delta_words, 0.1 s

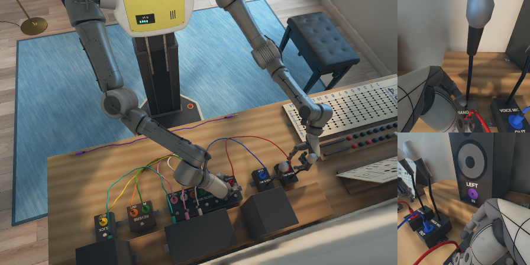R 167 964 285, 49 75 44, 65 1 -76, 16, tips 15 26 134, 16 71 135, 7 47 80, -10 44 71. L 441 964 371, -54 81 -23, -48 -7 88, 14, tips 15 -29 134, 16 -73 135, 7 -47 78, -11 -44 71. Base. Camera 1074, 3 88 47, 100 -4 0

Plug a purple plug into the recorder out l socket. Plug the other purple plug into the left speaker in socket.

R left 19 up 38 away 11 tipnear 2 cw 1 tipleft 4 close 2t501503500i499501500m500500500r500500500 L right 2 up 39 away 22 tipaway 2 cw 1 tipright 4 close 1t500500500i500500500m499500502r500500500 B500500500
